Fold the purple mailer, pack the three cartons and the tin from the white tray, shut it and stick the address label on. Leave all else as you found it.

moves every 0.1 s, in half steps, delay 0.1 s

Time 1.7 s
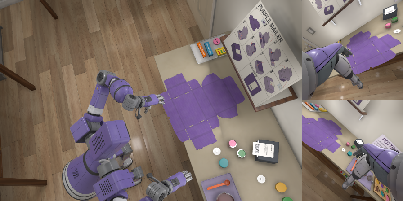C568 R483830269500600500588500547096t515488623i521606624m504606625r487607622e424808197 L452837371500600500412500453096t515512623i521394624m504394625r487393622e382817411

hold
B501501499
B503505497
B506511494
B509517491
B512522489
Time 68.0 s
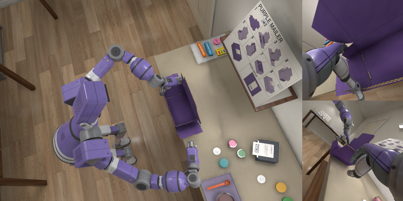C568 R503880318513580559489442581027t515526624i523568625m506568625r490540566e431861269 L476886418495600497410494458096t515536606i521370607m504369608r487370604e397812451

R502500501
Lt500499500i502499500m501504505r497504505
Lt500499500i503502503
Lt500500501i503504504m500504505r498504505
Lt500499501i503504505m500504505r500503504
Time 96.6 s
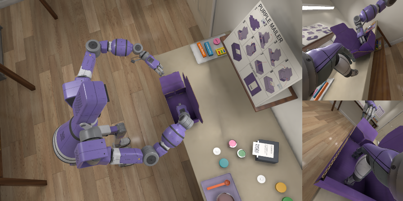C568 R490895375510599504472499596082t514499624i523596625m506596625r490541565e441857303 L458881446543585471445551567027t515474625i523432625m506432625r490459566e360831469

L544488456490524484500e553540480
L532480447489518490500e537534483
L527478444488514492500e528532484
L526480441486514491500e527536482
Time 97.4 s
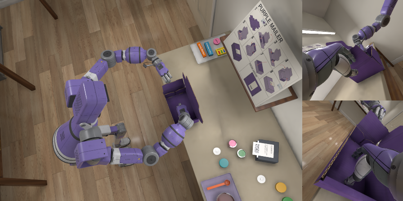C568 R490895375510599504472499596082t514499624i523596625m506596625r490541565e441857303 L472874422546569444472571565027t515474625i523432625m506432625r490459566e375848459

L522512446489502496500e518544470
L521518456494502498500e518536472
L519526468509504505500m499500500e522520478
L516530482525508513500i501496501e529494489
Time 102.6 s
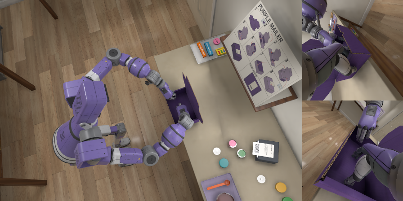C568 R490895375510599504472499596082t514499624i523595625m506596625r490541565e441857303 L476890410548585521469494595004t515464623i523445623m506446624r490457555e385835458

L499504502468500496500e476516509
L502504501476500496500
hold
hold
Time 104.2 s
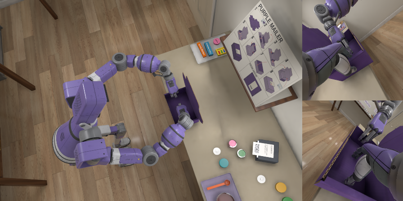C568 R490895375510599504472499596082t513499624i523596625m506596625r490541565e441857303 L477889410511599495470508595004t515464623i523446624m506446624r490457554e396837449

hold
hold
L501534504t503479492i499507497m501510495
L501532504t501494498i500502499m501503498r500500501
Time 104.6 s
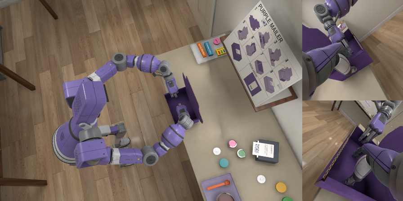C568 R490895375510599504472499596082t513499624i523596625m506596625r490541565e441857303 L477889410511599495470508595004t515464623i522446624m504446624r490457554e396837449

Lt500501500i500499500m501499500
L501534504t500501500i500499500m500499500
Lt500501500i500498500m500498500r500500501
Lt500501499i500497500m500497500
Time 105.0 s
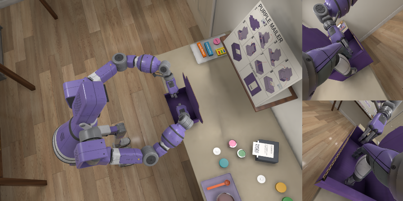C568 R490895375510599504472499596082t513499624i523596625m506596625r490541565e441857303 L477889410512599495470508595009t515468624i522444624m505444624r490457553e396837449

Lt500505500i500493501m500491501r500500503
R503514497 L497528508t500511500i501486501m501486501r500502509
R507500498501500498500 L497510508t500516501i501482502m501483501r501503510e502494501
R513484500503502492500 L498486506t500517501i501480501m501482500r500502514e503480503
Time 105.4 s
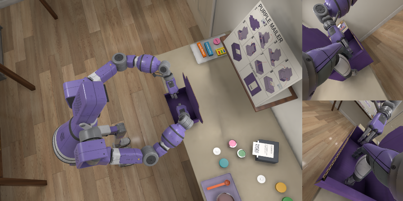C568 R490895374511599504472499596083t514498624i524597625m506596625r490541565e441857302 L477889410511599496469508595034t515479624i523430625m505430625r490459557e396836450

R527484507509508473500 L501452503t500512500m501486500r500500512
R539494511512514458500t500499500r500500501 L500416500r500499507
R540504513511514453500 L491402501499498502500r500500501
R542506514511510461500 L478412503499496502500i500499500r500500498
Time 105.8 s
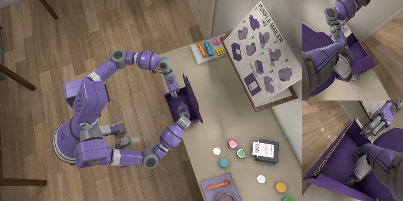C568 R499893376537593508480499598084t515497624i524596625m506596625r490541565e439861298 L476874410509599495469507595059t515490624i524417626m506416625r490459569e396829452

R543506516507506479500 L448444510496490501500r500500497e446472543
R543504516503502492500 L419472515492486499500r500500498
R542500518 L403490519492484499500
R537494514 L399492519492482499500
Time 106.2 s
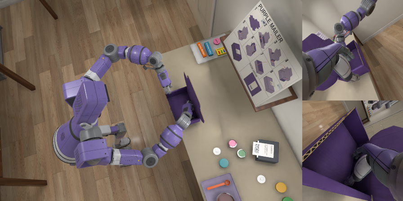C568 R509894380545589510482499598084t515497624i524596625m507596625r490541566e440859303 L461865414510599493460511591060t515491624i524416626m506416625r490459566e379825463

R500468500 L401494518491482501500
R465438484 L401494518491482501500
R456418479 L400494516491484501500
R462408481 L400494517489484501500
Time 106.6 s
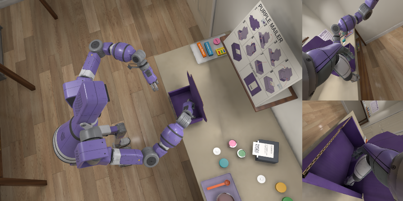C568 R505882378546588510482499598084t515497624i524596625m507596625r490541566e441857298 L439864418512599488448516584060t515491624i524416626m506416625r490460566e355824470

R461424466502502507500 L403496519489482501500
R451446444504506514500e498494436 L410496517492484499500
R442468426504508518500 L443496507496490501500
R436482418506508521500 L480498502
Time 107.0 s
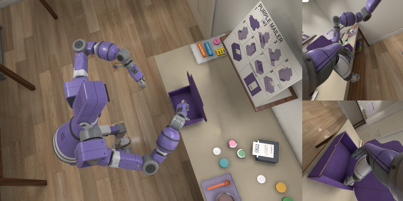C568 R494869368540591510486495599084t515497624i524596625m507596625r490541566e441855286 L421862421514598484439521576060t515491624i524416626m506416625r490460566e332821470

R437492416508508521500
R438492419508508521500
R435490416505508523500
R435490415505506523500
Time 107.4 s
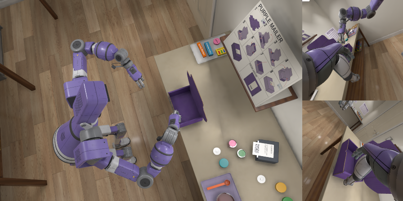C568 R479867350527595514494488599084t515497624i524596625m507596625r490541566e432858268 L421862421513598484439521576060t515491624i524416626m506416625r490460566e332821470

R438492419506506521500
R437492416508508521500
R437490416507508523500
R437490416505508523500
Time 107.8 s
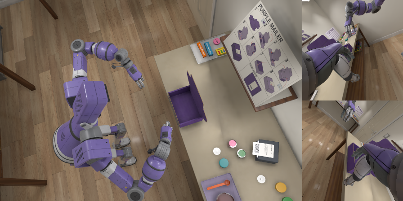C568 R465865332513597518501482598084t515497624i524596625m507596625r490541566e420855249 L421862421513598484439521576060t515491624i524416626m506416625r490460566e332821470

R437492416506508521500
R443492424506506519500e423470433
R463494452504504514500e451488465
R487500483
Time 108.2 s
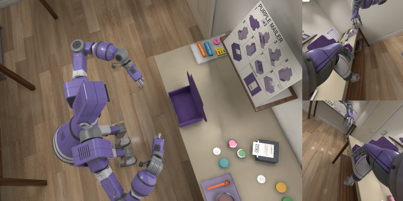C568 R452863318502598522509478597084t515497624i524596625m507596625r490541566e405850236 L421862421513598484439521576060t515491624i524416626m506416625r490460566e332821470

hold
hold
hold
hold
R501500498 L498498499
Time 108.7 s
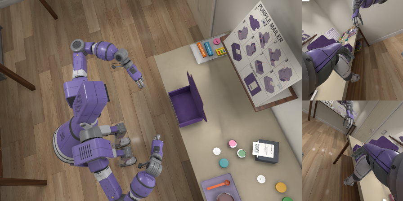C568 R452863318501598522509478597084t515497624i524596625m507596625r490541566e405850236 L421862421513598484439521576060t515491624i524416626m506416625r490460566e332820470

R501498498
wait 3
Lt500501501i500498500
Lt500505501i499493501m500496500r500501505
Lt500512501i498489501m499489501r499500524
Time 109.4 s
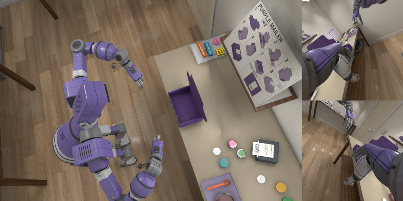C568 R452863318501598522509478597084t515497624i524596625m507596625r490541566e405849236 L421862421513598484439521576061t515492624i524415626m506416625r490460566e332820470

Lt501517499i498484499m498483500r498473550
Lt501515498i498486498m498483500r498445549
Li499491498r498437526
Lt500504499
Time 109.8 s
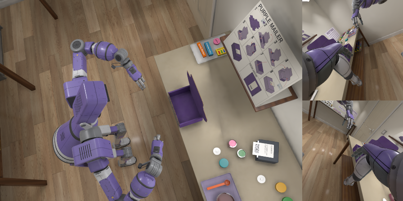C568 R452863318501598522509478597084t515497624i524596625m507596625r490541566e405849236 L421862421513598484439521576096t515510624i521396625m504396626r488421623e332820470

Lr500483498
Lr500495499
hold
Rt500498500i499503500m499502500r500499505
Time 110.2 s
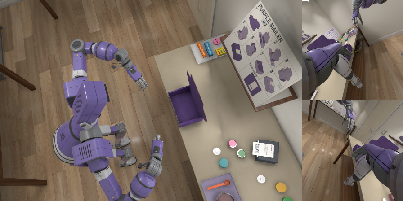C568 R452863318501598522509478597084t515497624i524596625m507596625r490541566e405849236 L421862421513598484439521576096t515512623i521394624m504394626r487394622e332820470

Rt500495500i498506500m499505500r500500525
Rt500492499i498507499m498508500r498526550
Rt500493499i498505499m498508500r498554549
Ri499503499r498563526
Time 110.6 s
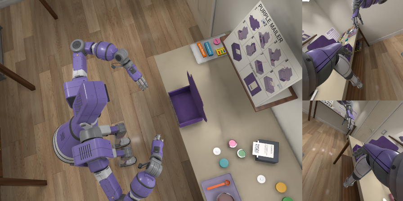C568 R452863318501598522509478597096t515489623i522604625m504604626r488565618e405849236 L421862421513598484439521576096t515512623i521394624m504394626r487393622e332820470

hold
Rr500518498
hold
hold
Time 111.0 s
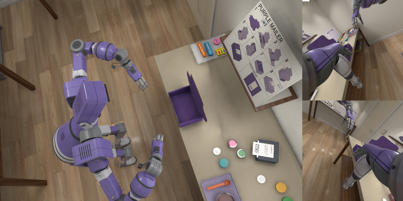C568 R452863318501598522509478597096t515488623i521606624m504606625r487607622e405849236 L421862421513598484439521576096t515512623i521394624m504394626r487393622e332820470

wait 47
B501501499
B503504497
B506508494
B508512492
B511517489
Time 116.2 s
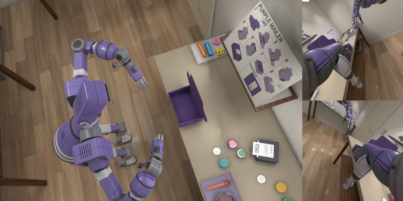C568 R453863319502598522510478597096t515488623i521606624m504606625r487607622e404849238 L423862423513598484440521577096t515512623i521394624m504394626r487393622e335820474

B514520487
B517523484
B519526482
B521529481
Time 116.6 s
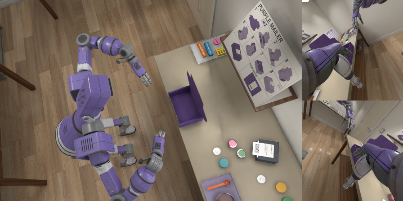C568 R456863325503598522514478596096t515488623i521606624m504606625r487607622e403849247 L430862430512598483443521579096t515512623i521394624m504394626r487393622e345820485

B523531479
B524533477
B525535475
B526536475
